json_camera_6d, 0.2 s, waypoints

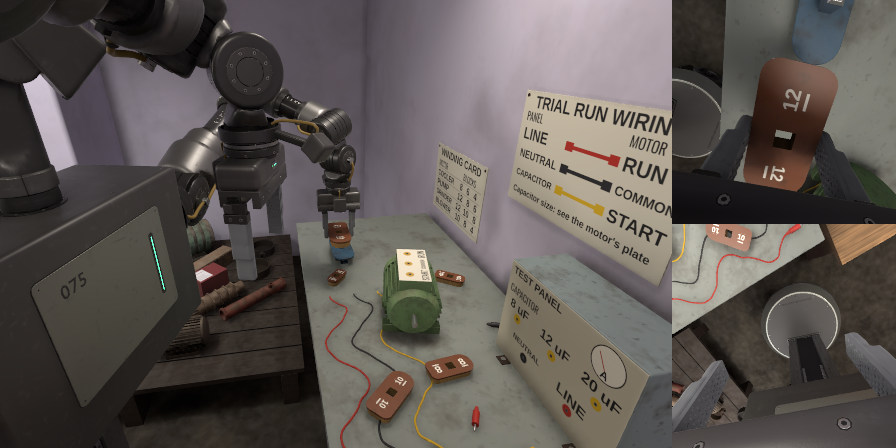R -94 27 481, 2 91 42, -13 42 -90, 110. L 8 23 1022, 2 91 41, 99 -7 10, 57. Camera 1400, -2 -91 -42
{"right": {"position": [-0.094, 0.027, 0.481], "rotation": [0.991, 0.041, -0.126, -0.131, 0.422, -0.897], "gripper": 0.110}, "left": {"position": [0.008, 0.023, 1.022], "rotation": [-0.116, -0.407, 0.906, 0.993, -0.067, 0.097], "gripper": 0.057}}

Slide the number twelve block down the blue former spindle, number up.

{"right": {"position": [-0.094, 0.026, 0.481], "rotation": [0.991, 0.041, -0.126, -0.131, 0.421, -0.897], "gripper": 0.110}, "left": {"position": [0.015, -0.026, 1.122], "rotation": [-0.150, -0.410, 0.900, 0.989, -0.076, 0.131], "gripper": 0.048}}
